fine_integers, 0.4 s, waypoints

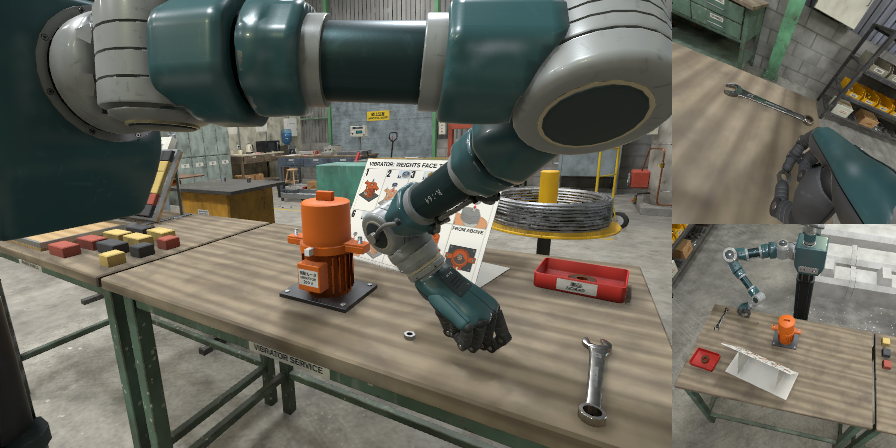R 371 -384 871, 21 -5 -98, -22 -98 0, 5, tips 18 32 106, 18 60 108, 6 44 63, -10 41 57, -22 41 52. Base. Camera -159 -489 1190, 82 53 -23, 53 -85 -4
37098,-38372,87078,30823,-3447,3346,467,1768,3240,10612,1820,6032,10783,648,4381,6313,-1001,4125,5681,-2164,4120,5161,0,0,0

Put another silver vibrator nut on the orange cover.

36062,-35336,89104,30732,-4025,3303,0,1757,3458,10454,1913,5506,10535,651,4419,6273,-1019,4341,5569,-2114,4076,5161,1,8,1
